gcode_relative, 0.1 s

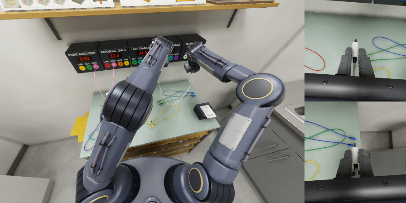R 671 -287 333, 50 -31 -81, 17 -88 45, 12. L 619 -19 380, 58 12 -81, 19 -98 0, 12. Base. Head 0 50. Camera 50 -2 741, 64 0 -77, 0 -100 0

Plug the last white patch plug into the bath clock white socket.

T1 G91 G1 X8.2 Y4.6 Z11.4 A-0.6 B-2.2 C1.6 S0.3
T2 G91 G1 X8.4 Y-2.3 Z0.2 A0.0 B0.7 C0.2 S0.2
